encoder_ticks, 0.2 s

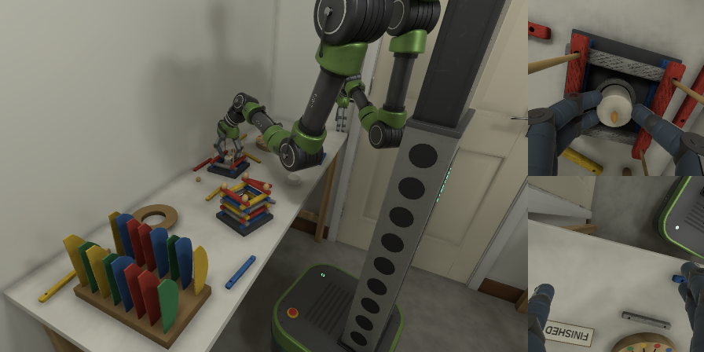R joints 37 -12 129 -13 -79 -161, 345 -451 902, 0 0 -100, -54 84 0, 126, tips 0 -75 145, 12 75 147, -12 74 147. L joints -21 11 93 -28 -75 -135, 566 88 837, 0 -1 -100, 91 40 0, 29, tips 0 24 145, 12 -22 146, -12 -23 146. Torso joints 635. Base. Camera -204 877 1381, 52 -70 -50, -78 -62 5
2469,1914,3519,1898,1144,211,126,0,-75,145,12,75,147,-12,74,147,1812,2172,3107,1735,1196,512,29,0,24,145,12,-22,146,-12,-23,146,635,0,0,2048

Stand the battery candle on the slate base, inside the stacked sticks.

2469,1914,3518,1898,1144,211,126,0,-75,145,12,74,147,-12,73,147,1812,2170,3102,1734,1203,516,14,0,15,142,12,-16,144,-12,-15,144,635,0,0,2048
